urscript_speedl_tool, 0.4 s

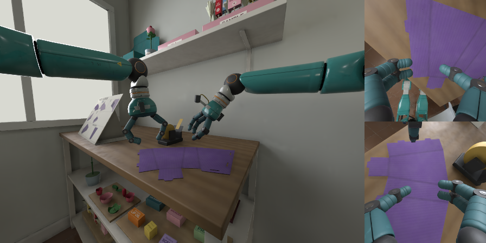R 37 95 456, -62 78 10, -9 -20 98, 49, tips 0 -36 135, 12 31 131, -12 30 131. L -116 109 410, 13 99 5, 95 -14 27, 50, tips 0 36 135, 12 -31 131, -12 -31 131. Base. Camera 176, 0 10 100, 100 0 0

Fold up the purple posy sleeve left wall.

speedl(in_tool([0.037, 0.070, 0.154, -0.06, 0.19, 0.04]), a=5) # right
rq_move(164) # right
set_thumb([0.000, 0.001, -0.007]) # right
set_index([0.000, -0.001, 0.001]) # right
set_middle([0.000, -0.001, 0.001]) # right
speedl(in_tool([0.031, -0.044, 0.072, 0.01, 0.00, -0.09]), a=5) # left
rq_move(164) # left
set_thumb([0.000, -0.001, -0.007]) # left
set_index([0.000, 0.001, -0.002]) # left
set_middle([0.000, 0.001, -0.002]) # left
set_base([0.000, 0.000, 0.000])
